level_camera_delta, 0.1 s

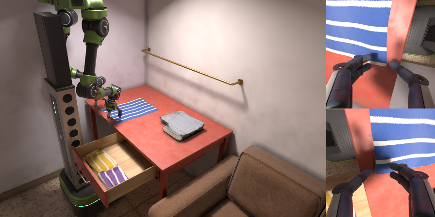R -339 921 1539, 22 96 18, 74 -28 61, 40, tips 0 -29 145, 12 28 147, -12 28 147. L -487 922 1717, 22 96 18, -74 28 -61, 40, tips 0 29 145, 12 -28 147, -12 -28 147. Base. Camera 1747, 2 47 88, 100 -4 0

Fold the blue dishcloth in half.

R502477502503500496499t500500500i500500500m500500500 L502477501503500496499t500500500i500500500m500500500 B500500500
